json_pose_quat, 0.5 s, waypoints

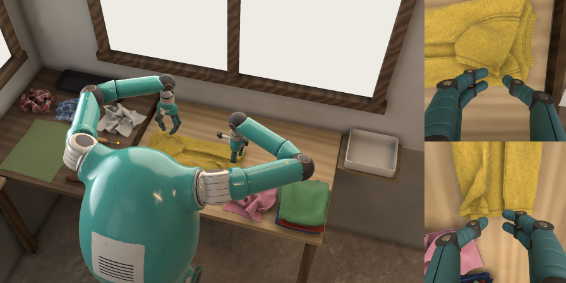R 437 -205 834, 10 4 -99, 100 0 10, 22, tips 0 -20 145, 12 19 147, -12 19 147. L 504 119 832, -17 0 -99, 9 100 -1, 22, tips 0 20 146, 12 -19 147, -12 -19 147. Base. Camera -823 -537 2407, 63 21 -75, 30 -95 -2
{"right": {"position": [0.437, -0.205, 0.834], "rotation": [0.020, 0.705, 0.708, 0.049], "gripper": 0.022, "thumb": [0.000, -0.020, 0.145], "index": [0.012, 0.019, 0.147], "middle": [-0.012, 0.019, 0.147]}, "left": {"position": [0.504, 0.119, 0.832], "rotation": [0.086, -0.044, -0.995, 0.001], "gripper": 0.022, "thumb": [0.000, 0.020, 0.146], "index": [0.012, -0.019, 0.147], "middle": [-0.012, -0.019, 0.147]}, "base": [0.000, 0.000, 0.000]}

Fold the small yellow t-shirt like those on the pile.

{"right": {"position": [0.437, -0.206, 0.834], "rotation": [0.020, 0.708, 0.705, 0.047]}, "left": {"position": [0.506, 0.117, 0.861], "rotation": [0.071, -0.043, -0.997, 0.001], "gripper": 0.024, "thumb": [0.000, 0.021, 0.146], "middle": [-0.012, -0.020, 0.147]}}
